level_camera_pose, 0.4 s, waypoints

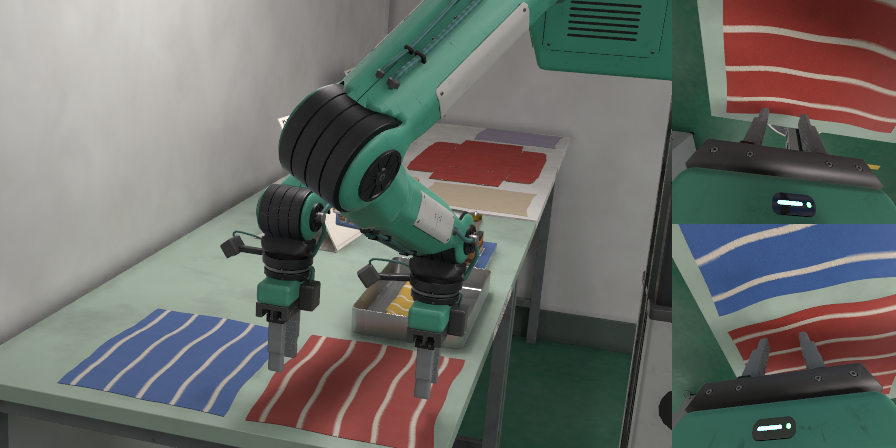R -40 557 1320, 0 100 0, 30 0 96, 45. L 158 559 1263, 0 100 0, 28 0 96, 45. Base. Camera 614, 2 26 96, 100 -6 0
R490639580500600500530500596045 L539640566500600500528500596045 B500500500

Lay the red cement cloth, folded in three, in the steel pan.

R491650581 L539649567500600500528500596045
